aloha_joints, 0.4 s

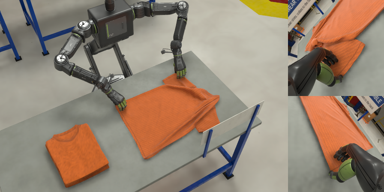R joints 82 55 -98 94 79 -39 8, 544 -226 16, 1 0 -100, 82 58 1, 43, tips 15 18 124, 21 76 125, 4 76 125, -13 76 122, -28 78 110. L joints 98 61 -121 108 -124 38 -130, 506 267 16, 1 0 -100, -96 27 -1, 42, tips 15 -18 124, 21 -75 125, 4 -75 125, -13 -76 121, -28 -78 110. Torso joints 355. Base. Camera 1802 -744 1721, -56 32 -77, 50 86 -1
[1.719, 1.071, -2.104, 1.883, -2.162, 0.656, -2.266, 0.44, 0.015, -0.018, 0.124, 0.021, -0.075, 0.125, 0.004, -0.075, 0.125, -0.013, -0.076, 0.121, -0.028, -0.078, 0.110, 1.435, 0.962, -1.709, 1.649, 1.380, -0.678, 0.142, 0.44, 0.015, 0.018, 0.124, 0.021, 0.076, 0.125, 0.004, 0.076, 0.125, -0.013, 0.076, 0.122, -0.028, 0.078, 0.110, 0.355, 0.000, 0.000, 0.000]

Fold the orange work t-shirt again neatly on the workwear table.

[1.715, 1.068, -2.105, 1.880, -2.161, 0.656, -2.264, 0.41, 0.016, -0.022, 0.124, 0.021, -0.074, 0.126, 0.004, -0.075, 0.125, -0.013, -0.072, 0.121, -0.028, -0.074, 0.110, 1.434, 0.961, -1.709, 1.648, 1.371, -0.679, 0.155, 0.41, 0.015, 0.023, 0.124, 0.021, 0.074, 0.125, 0.004, 0.075, 0.125, -0.013, 0.071, 0.122, -0.027, 0.073, 0.110, 0.354, 0.000, 0.000, 0.000]
